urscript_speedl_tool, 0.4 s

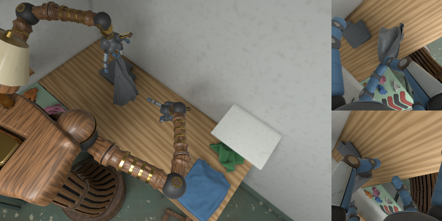R 73 1306 718, -21 89 40, -56 23 -80, 44, tips 0 -32 179, 146 0 157, -1 32 179, -143 0 160. L -230 1030 947, 11 99 13, 86 -3 -50, 0, tips 0 3 178, 116 0 177, -3 -15 176, -116 0 177. Base. Camera 2520, 5 87 49, 100 -6 0

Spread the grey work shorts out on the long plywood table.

speedl(in_tool([-0.006, -0.003, 0.004, -0.02, -0.05, -0.01]), a=5) # right
rq_move(185) # right
set_thumb([0.000, -0.012, 0.000]) # right
set_index([0.000, 0.000, 0.000]) # right
set_middle([0.002, 0.013, 0.000]) # right
set_ring([0.000, 0.000, 0.000]) # right
speedl(in_tool([0.000, 0.000, 0.000, 0.00, 0.00, 0.00]), a=5) # left
rq_move(255) # left
set_thumb([0.000, 0.000, 0.000]) # left
set_index([0.000, 0.000, 0.000]) # left
set_middle([0.000, 0.000, 0.000]) # left
set_ring([0.000, 0.000, 0.000]) # left
set_base([0.000, 0.000, 0.000])
